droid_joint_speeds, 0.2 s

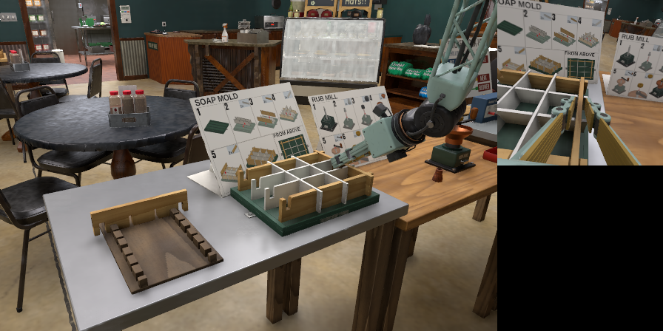R joints 40 48 109 122 37 24, 862 -474 94, 79 0 -61, 0 -100 0, 26. Torso joints 146. Base. Camera 117 307 510, 79 -48 -38, -52 -85 1

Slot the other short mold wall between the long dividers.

[0.00, -0.09, 0.01, -0.09, -0.04, 0.12, 0.85, 0.000, 0.000, 0.000, 0.00]
